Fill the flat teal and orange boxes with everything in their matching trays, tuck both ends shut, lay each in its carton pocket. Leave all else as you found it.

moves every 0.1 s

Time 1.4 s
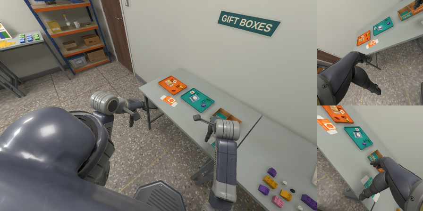C550 R568638324500600500550500586096t515488623i521606624m504606625r487607622l472604602e548630236 L473620334500600500450500413096t515512623i521394624m504394625r487393622l472396602e438630272 E530549

R500499499 L500499499
E490500
E464499
E432498
E407498
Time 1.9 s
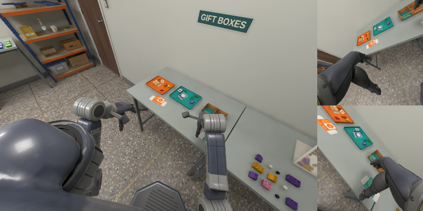C549 R551638334500600500535500594096t515488623i521606624m504606625r487607622l472604602e546630245 L455620328500600500466500406096t515512623i521394624m504394625r487393622l472396602e431630260 E520549

E400498
E416498
E447498
R501500499
hold
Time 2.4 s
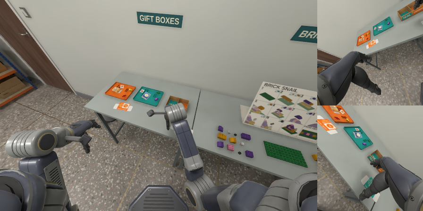C549 R512638345500600500500500600096t515488623i521606624m504606625r487607622l472604602e539630260 L425620307500600500500500400096t515512623i521394624m504394625r487393622l472396602e425630235 E500549

hold
hold
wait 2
R501500499 L501501499
R501505499e500506500 L501506499e501506500
R501513499e500514500 L501513499e499514500
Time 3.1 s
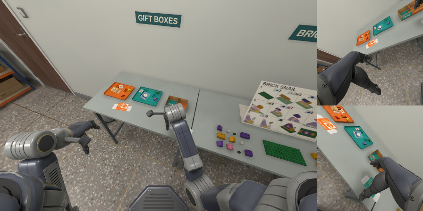C549 R512638345500600500500500600096t515488623i521606624m504606625r487607622l472604602e538630260 L424621307500600500501500400096t515512623i521394624m504394625r487393622l472396602e426629235 E500549

R500520499e500520500 L501520499e502520500
R500523499e501521499 L501523499e506522499
R501521499e500521499 L501521499e503521500
R501515499e498519502 L501515498e491518501
R500506499e498511503 L501507498e490509501
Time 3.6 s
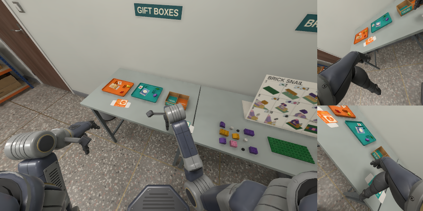C549 R512638345500600500500500600096t515488623i521606624m504606625r487607622l472604602e538630260 L424621306500600500501500400096t515512623i521394624m504394625r487393622l472396602e426629234 E500549

L500501499
hold
hold
hold
B500500499
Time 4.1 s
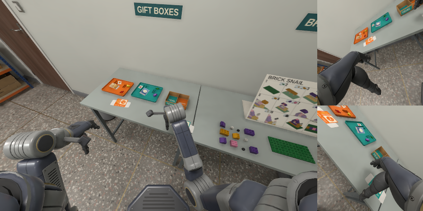C549 R512638345500600500500500600096t515488623i521606624m504606625r487607622l472604602e538630260 L424621307500600500500500400096t515512623i521394624m504394625r487393622l472396602e425630234 E500549

B496495490
R501500499 B489487473
B482479457
B480476450
B482478455
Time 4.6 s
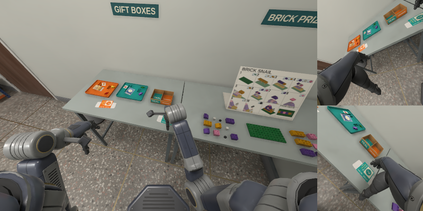C549 R512638345500600500500500600096t515488623i521606624m504606625r487607622l472604602e536631261 L424620306500600500500500400096t515512623i521394624m504394625r487393622l472396602e423630234 E500549

B488485470
B495495488
hold
hold
hold
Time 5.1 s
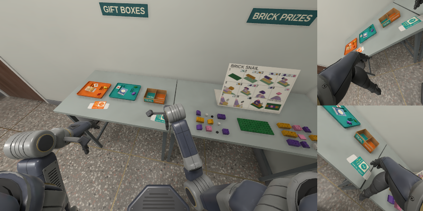C549 R512638345500600500500500600096t515488623i521606624m504606625r487607622l472604602e540630259 L425621307500600500501500400096t515512623i521394624m504394625r487393622l472396602e426630234 E500549

hold
hold
hold
hold
hold
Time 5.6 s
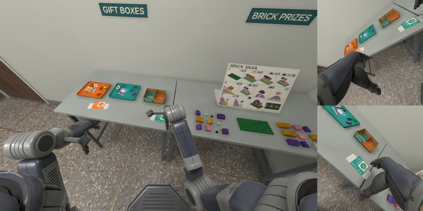C549 R512638345500600500500500600096t515488623i521606624m504606625r487607622l472604602e538630260 L424621307500600500500500400096t515512623i521394624m504394625r487393622l472396602e425630234 E500549

hold
Lt517509496r500506501l500507504
Lt516517492r500516503l498511506
Lt514515492r498516503l496514506
Lt512509494r496516502l497514505
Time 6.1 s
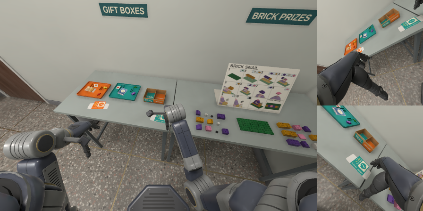C549 R512638345500600500500500600096t515488623i521606624m504606625r487607622l472604602e538630260 L424621307500600500500500400096t532527616i521394624m504394625r486409624l469409609e425630234 E500549

Lt511503496r497516500l498515504
Lt511501497r500516499l499515503
Lt513500496r502516498l500515502
Lt511500497r502515497l503514500
Lt509500498r502515496l504513499
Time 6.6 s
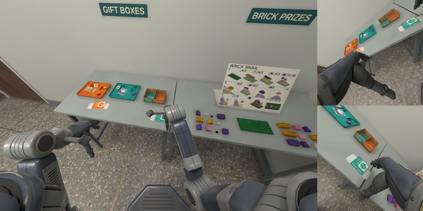C549 R512638345500600500500500600096t515488623i521606624m504606625r487607622l472604602e538630260 L424621307500600500500500400096t551529611i521394624m504394625r486434622l469432612e425630234 E500549

Lt508500498r502514495l505513498
Lt511500495r502514494l505512497
Lt514503491r502513493l505512496
Lt514502491r502513492l505512496
Lt511500494r501512492l505511495
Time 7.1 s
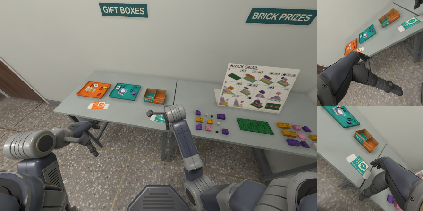C549 R512638345500600500500500600096t515488623i521606624m504606625r487607622l472604602e538630260 L424621307500600500500500400096t570527603i521394624m504394625r490456611l477452607e425630234 E500549

L501499498t511498494r501511491l504511494
Lt513498491r501510490l504511493
Lt512501490r501510490l504510493
L501499499r502509489l504508493
Lr501508489l503505494
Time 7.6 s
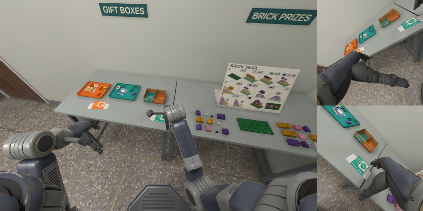C549 R512638345500600500500500600096t515488623i521606624m504606625r487607622l472604602e538630260 L424620306500600500500500400096t587520595i521394624m504394625r491472596l481468596e425630234 E500549

Lr501507489l503503495
Rm500499500 Lr501505491l503501496
Ri498500500m500485500r500492501l500499501 Lr500503492l503501496
Ri496500500m500453485r500462496l502480507 Lr500501494l503501496
Ri495500500m501445465r502437471l505448498 Lr500500495l503500496
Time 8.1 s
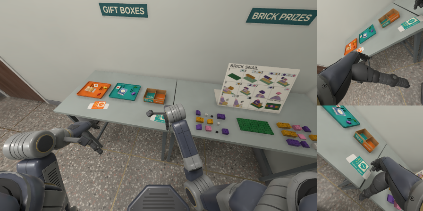C549 R512638345500600500500500600086t515488623i518605624m504572618r487580621l473592608e538630260 L424620306500600500500500400096t587521594i521394624m504394625r492477584l482472589e425630234 E500549

Rm502459453r502447450l507438471 Lr500500495l503500496
Ri498500500m502483465r502474452l505459452 Lr500499495l503500496
Rm501495483r501496473 Lr500499495l503500496
Rl500500483 Lr499499495l502500496
Rr500500497 Lr499499495l502500496
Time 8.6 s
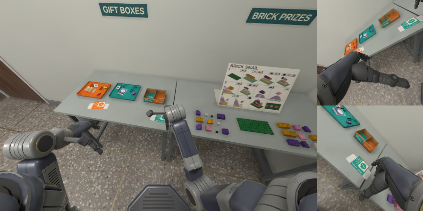C549 R512638345500600500500500600072t515488623i515605624m506544575r490540567l478538561e538630260 L424620306500600500500500400096t587521594i521394624m504394625r492475576l482473582e425630234 E500549

R501495503500502503500t500508501i500492501m500500499l501501498 L507502505502502498500r499499496l502500496e510503503
R501487509500505507500t500512501i500489501r500500499 L516507515504506493500r500498496l503500496e525508508
R501491519501508511500t500508501 L526513526505508490500r500498496l503500496e533509511
R500506530502511515500t500506500i500495500 L534517534506509489500r500498496l502499496
R499522533502512516500t500504501i500495501 L538519538506509489500r499498496l502499496
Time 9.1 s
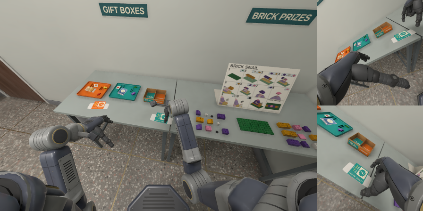C549 R511638355482598502513500599054t515499624i516593625m506544574r490540566l479539560e536629264 L437627319516599507489508401096t587522593i521394624m504394625r492472569l482473576e436633238 E500549

R499531529502511515500t500509501i500490501m500500498r500500498l500500498 L540520539505509489500r499498497l502499496
R500534520502509512500t500501500i499500500m500499500r500501500l500500499 L539521539505508489500r499497497l502499496
R501530511502507508500m500500501r500500501 L538522539505508489500r499497497l502499496
R501520504502504504500m500500501r500500501l500500501 L538524539505508489500r499497497l502499496
R500509500 L538525539505508489500r499497497l501499496
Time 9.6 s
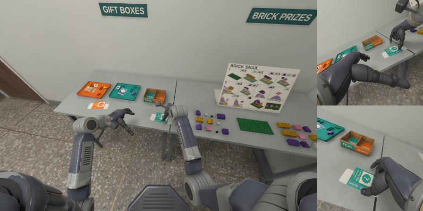C549 R510652364467594508526501597051t515502625i515592625m506543574r490540566l479539559e538630262 L459639341537593509476519405096t587522593i521394624m504394625r491468564l482472570e432632242 E500549

R500502499 L537527538505508489500r499497497l501499496
L535530537504508488500r499497497l501499496
L529530532503507489500r500497497l501498496e482491526
L519528522503505490500r500497498l501498496e489493520
L510521512503503493500l501498496
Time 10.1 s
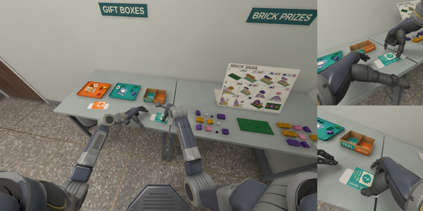C549 R510652363467594508526501597052t515501625i515592625m506543574r490540566l479539560e538630261 L474655357555583508468529410096t587522593i521394624m504394625r491463559l481470564e422628254 E500549

L504509504l501498496
Ll500498496
L500499499l500498497
L500499500500500500500l500498497
Ll500498497
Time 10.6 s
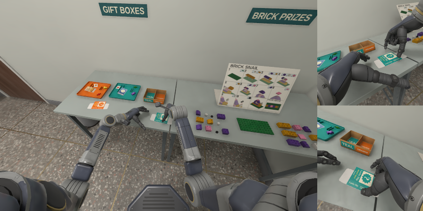C549 R510652363467594508525501597052t515501625i515592625m506543574r490540566l479539560e538630261 L475656358556582508468531410096t587522593i521394624m504394625r491462559l480467559e422628255 E500549

Ll500498497
Ll500498497
Ll500497498
R501499498 Ll500497498
hold
R501499499 Ll500499499
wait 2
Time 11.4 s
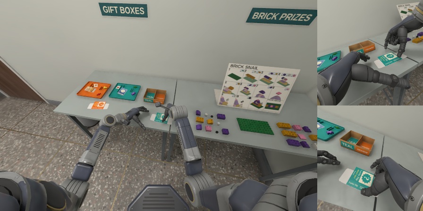C549 R510652363467594508525501597052t515501625i515592625m506543574r490540566l479539560e538630261 L475656358556582508468531410096t587522593i521394624m504394625r491462559l479462554e422628256 E500549

R501506496
R501511494
R501513495
R501511497
R501506499
